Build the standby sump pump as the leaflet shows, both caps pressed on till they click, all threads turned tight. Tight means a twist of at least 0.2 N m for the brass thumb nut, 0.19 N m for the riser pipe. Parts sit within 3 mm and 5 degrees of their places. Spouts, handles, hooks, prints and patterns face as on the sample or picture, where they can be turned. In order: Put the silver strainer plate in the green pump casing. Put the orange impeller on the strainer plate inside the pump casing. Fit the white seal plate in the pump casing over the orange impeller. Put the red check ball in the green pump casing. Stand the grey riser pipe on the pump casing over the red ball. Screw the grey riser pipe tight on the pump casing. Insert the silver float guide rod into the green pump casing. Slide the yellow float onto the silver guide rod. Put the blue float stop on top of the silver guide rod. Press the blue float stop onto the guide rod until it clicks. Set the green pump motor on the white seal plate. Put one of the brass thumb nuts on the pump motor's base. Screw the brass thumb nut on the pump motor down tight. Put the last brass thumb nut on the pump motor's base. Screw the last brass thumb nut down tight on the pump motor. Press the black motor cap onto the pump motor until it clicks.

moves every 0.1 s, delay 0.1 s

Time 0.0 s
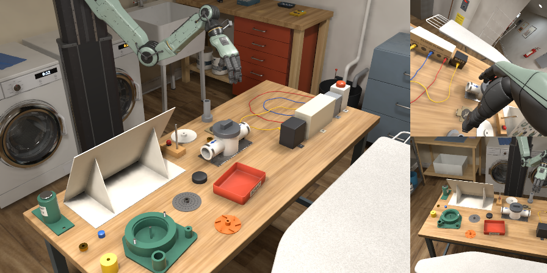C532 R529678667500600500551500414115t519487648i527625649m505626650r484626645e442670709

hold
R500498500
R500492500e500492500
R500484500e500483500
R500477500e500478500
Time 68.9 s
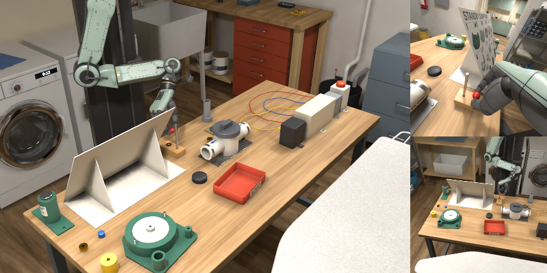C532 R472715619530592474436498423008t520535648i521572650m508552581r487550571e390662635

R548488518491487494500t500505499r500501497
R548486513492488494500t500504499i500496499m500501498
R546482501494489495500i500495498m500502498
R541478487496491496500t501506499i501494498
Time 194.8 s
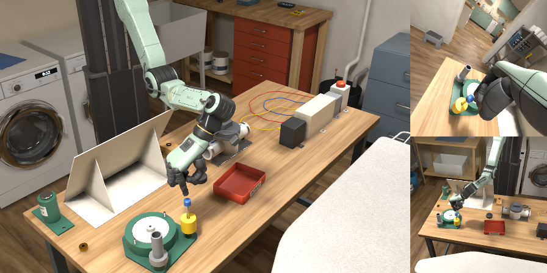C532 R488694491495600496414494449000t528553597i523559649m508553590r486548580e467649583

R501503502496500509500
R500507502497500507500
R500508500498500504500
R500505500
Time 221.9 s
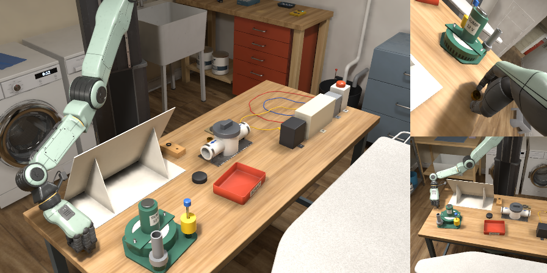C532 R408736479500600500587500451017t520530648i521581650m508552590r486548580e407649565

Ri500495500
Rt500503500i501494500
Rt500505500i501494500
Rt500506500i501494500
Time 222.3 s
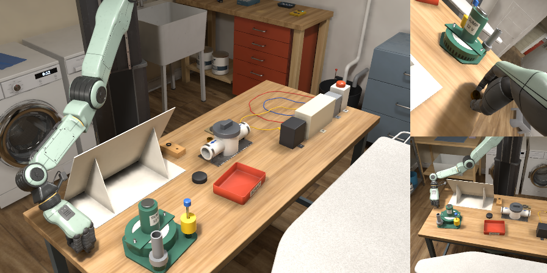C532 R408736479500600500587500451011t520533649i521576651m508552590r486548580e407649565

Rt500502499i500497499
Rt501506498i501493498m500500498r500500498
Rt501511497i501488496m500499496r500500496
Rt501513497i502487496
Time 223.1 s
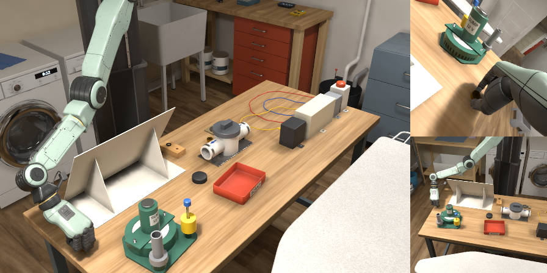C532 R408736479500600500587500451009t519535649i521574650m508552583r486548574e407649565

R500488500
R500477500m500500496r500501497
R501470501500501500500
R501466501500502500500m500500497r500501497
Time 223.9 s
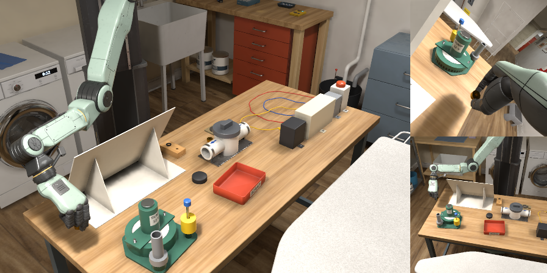C532 R408708479500600499581500442009t519535649i521574650m508553576r486551568e410657573

R500446499501511500500t502513496m500501499r500501499
R501446499501511500500
R502446497500511500500
R505448494500511500500
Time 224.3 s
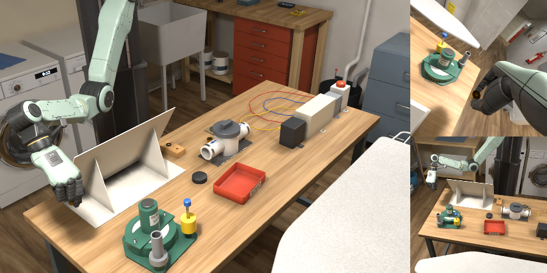C532 R409682478499600499569500427010t519535648i521574650m508554576r486552567e411657573

R513455485501513499500
R523465474501514499500
R531478465500513500500
R535491464500513501500
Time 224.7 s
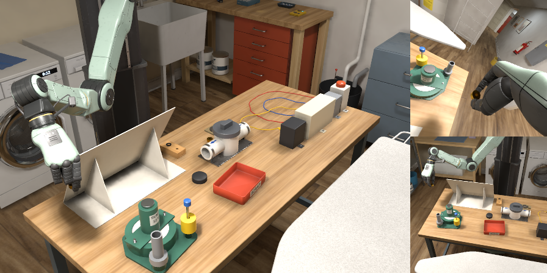C532 R417669468500600500555500416010t519535648i521574650m508554576r486552567e415651564

R534498480500515500500
R529499501499516500500
R516500525499515500500
R504500543499512500500
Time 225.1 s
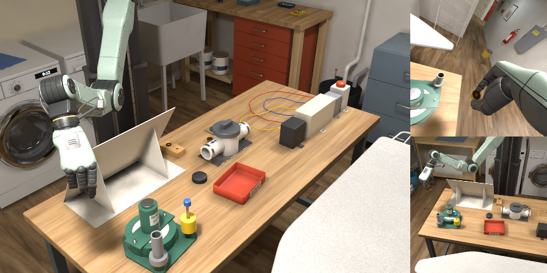C532 R429668467500600500534501406010t519535648i521574650m508554576r486552567e423655567

R498504548499511500500
R497510546500511500500
R498516533501509500500
R499520517502506500500
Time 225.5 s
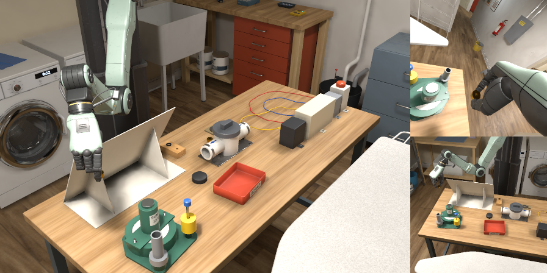C532 R429673486500600499517499402010t519535648i521574650m508554576r486552567e426666583

R499516506502504500500
hold
hold
R500500500
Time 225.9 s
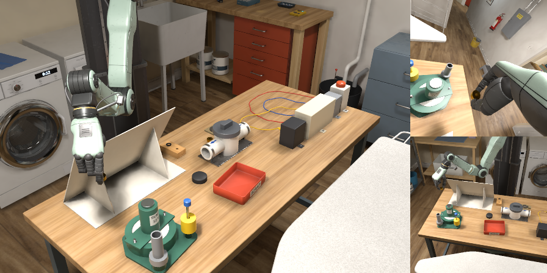C532 R428676487500600500515500401010t519535648i521574650m508554576r486552567e427668585

hold
R500496500
R500489500e500491499
R500481500e500482500
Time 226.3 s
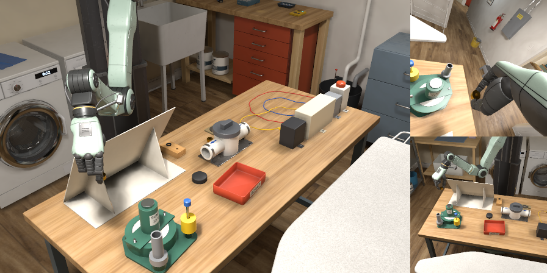C532 R428672487500600500515500401010t519535648i521574650m508554576r486552567e427666585

R500478500e500478500
R500480501e500479501
R500485501e500483502
R500493500e500491502
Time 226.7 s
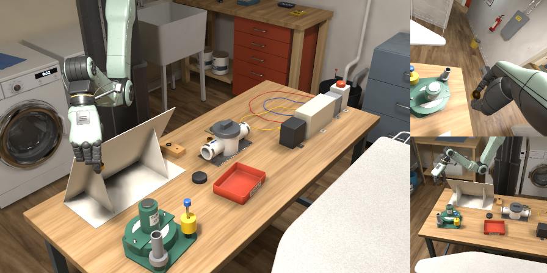C532 R428664487500600500515500401010t519535648i521574650m508554576r486552567e427657585

hold
hold
hold
Rt503513497
R502499500
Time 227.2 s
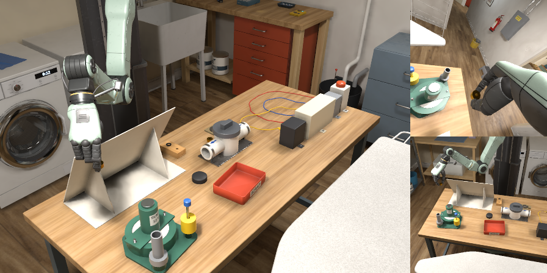C532 R428665487500600500515500401010t519535648i521574650m508554576r486552567e427657585

R509496500500504500500
R517492499500510501500t502511498i502489497
R526487499500514501500t501507499i501493498
R532484499500517500500t501509498i501492498
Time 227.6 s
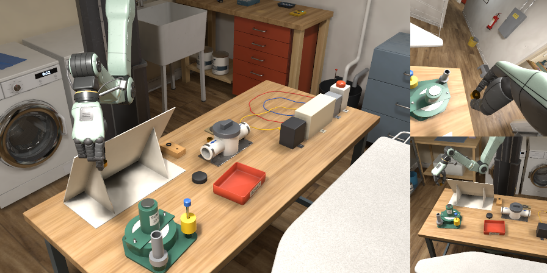C532 R435661486500600500502500400010t521534649i521574650m508554576r486552567e431656584

R535484498500519500500t501510497i501490497
R535484498500519500500t501512497i502489497
R534485498500519500500t501513497i502488496
R532488499500519501500i502487496
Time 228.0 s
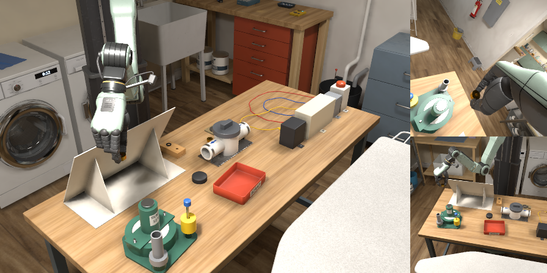C532 R450655485500600500473500404010t520535648i521574650m508554576r486552567e442653580

R529494501500519501500
R525500503500519500500
R520508504500519500500
R515514505500519500500
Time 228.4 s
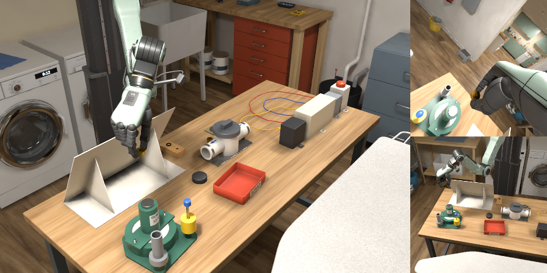C532 R460654486500600500449500414010t520534649i521574650m508554576r486552567e451650578

R511522507500519500500
R508528509500519500500
R505533510500519500500
R504535511501519500500
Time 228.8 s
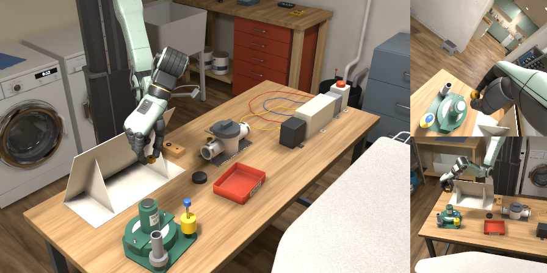C532 R465664489500600500426500432010t520534649i521574650m508554576r486552567e455652581

R503536511501519500500
R503536510500519500500
R503536511500519500500
R503536511500519500500
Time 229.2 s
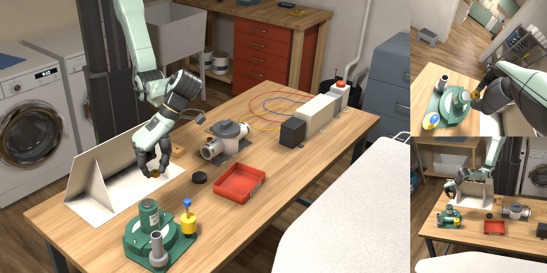C532 R466683495500600501408500460010t520534649i521574650m508554576r486552567e457653584

R504535511500519500500
R504535511500519500500
R503535510500519500500
R503536510500519500500
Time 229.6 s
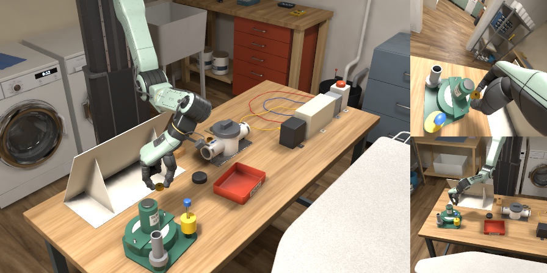C532 R468699499499600500401500488010t520534649i521574650m508554576r486552567e459651583

R503537510500517500500
R503537509500515499500
R502531505500510499500
R500524502
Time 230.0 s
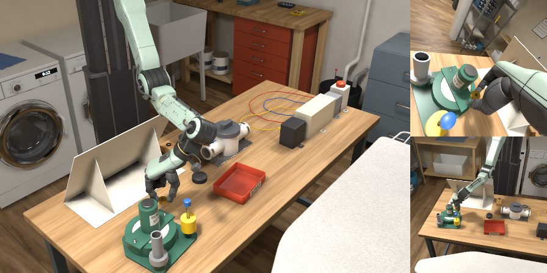C532 R469714503500600500401500510010t520534649i521574650m508554576r486552567e461649579

R500512501500501500500
R500503500
Rt500511497i502489497
Rt500507498i501493498
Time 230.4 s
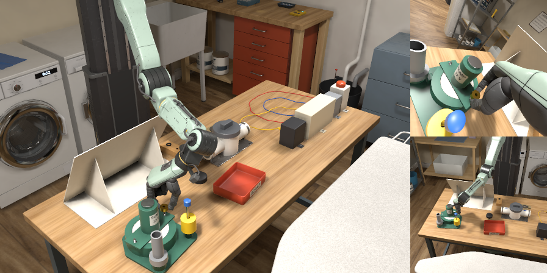C532 R469718503500600501401500511010t520534649i521574650m508554576r486552567e461648579

Rt500506499i501494499m500500501r500500501
Rm500500502r500499502
R500501501500500499500
R500503502m500500502
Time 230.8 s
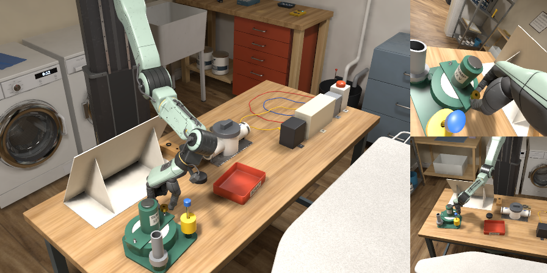C532 R469718503500600501401500511011t520534649i521575651m508554577r486551569e461648579

R500504502499500500500
R500505501499500500500
R500505501
R500505501
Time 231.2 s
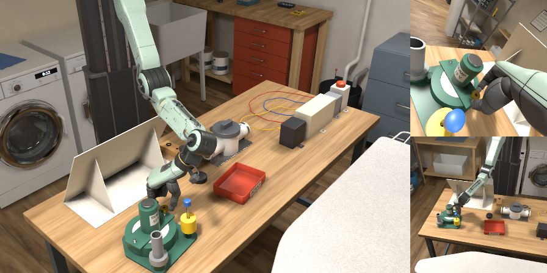C532 R469720503501600500401501511011t520534649i521575651m508554578r486551569e460649580

R500505500
R500505500
R500504500
hold
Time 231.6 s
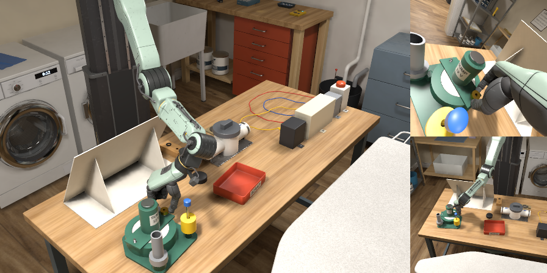C532 R469722504500600500401500511011t519534649i521575651m508554578r486551569e461649579

Rt501508498i501492498r500500501
Rt501509498i501491497m500500499r500501500
R500500500t501510498i501490497r500501499
Rm500500498
hold
Rr500500499
hold
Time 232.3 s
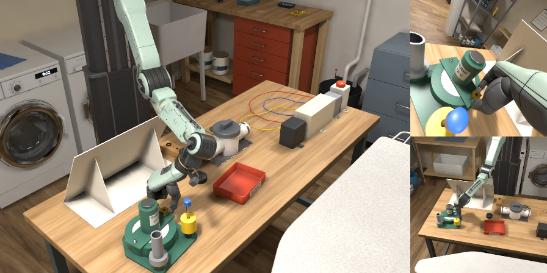C532 R469722504501600500401501511012t519533649i521575651m508554576r486552568e461649579

Rt501505499i501495499
Rt500499500i500501500r500500501
hold
Rt500499500
Rt500499500i500501500
Rt500498500
Rt500495500i499506500m500500502r500499501
Ri499506500m500499506r500498505
Rt500498500m500499505r500499506
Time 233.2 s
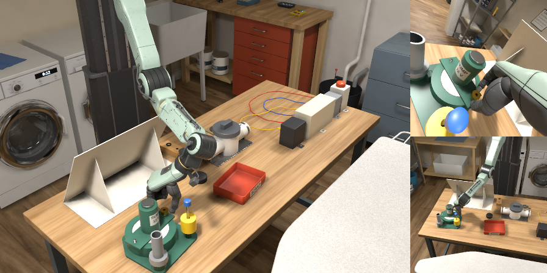C532 R469722504501600500401501511019t519529649i520581650m508553578r486551570e461649579

Rt501501500m500499509r500499507
Rt500502500r500499506
Rm500500506
Rr500499503
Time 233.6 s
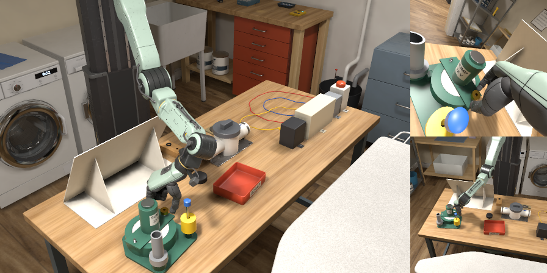C532 R469722504501600500401501511018t519530649i520583651m508552587r486549578e461649579

Rm499500503
R501500499
R501501498
R501501498
Rm500501500
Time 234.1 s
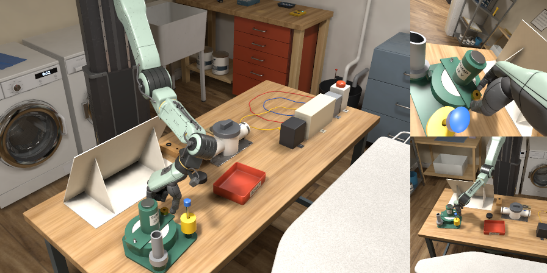C532 R470722503501600500401501511018t519530649i520583651m508552590r486549580e461648579

hold
hold
Rt500503500i500496500
Rt500506500i501493500
Ri501493500
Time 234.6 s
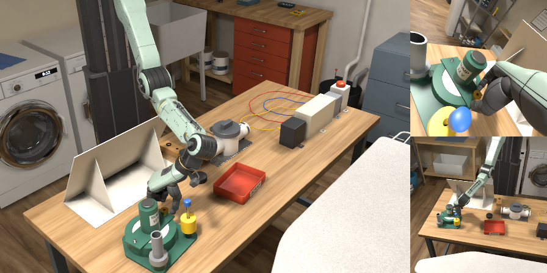C532 R470722503501600500401501511012t519534649i521579651m508553589r486549580e461648579

Rt500505500i501492500
Rt500501499i500497499
Rt500505499i500494498m500500499r500500499
Rt501509498i501490497m500500496r500500496
Rt501509498
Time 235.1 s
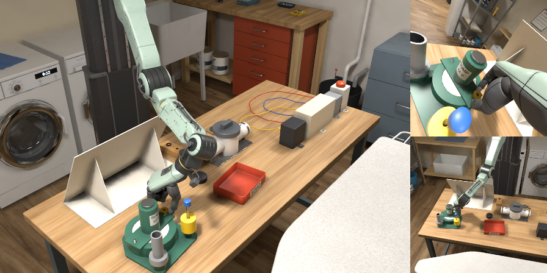C532 R469722503501600500401501511010t520536649i521576650m508553587r486549577e461648579

Rm500500496r500500496
Rm500500496r500500497
Rr500500497
Rt500508498m500500496r500501497
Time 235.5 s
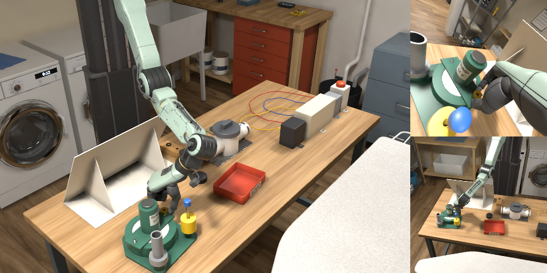C532 R469722503501600500401501511009t520536649i521576651m508553583r486549574e461648579

Rm500500496r500501497
hold
Rm500500497r500501497
Rm500500497r500501497
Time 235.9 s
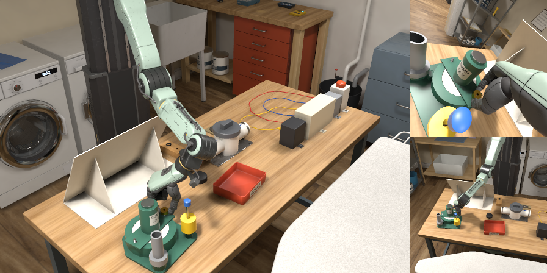C532 R469722503500600500401501511010t519536649i521576651m508553579r486550570e461648579

hold
Rm500501497r500501498
hold
hold
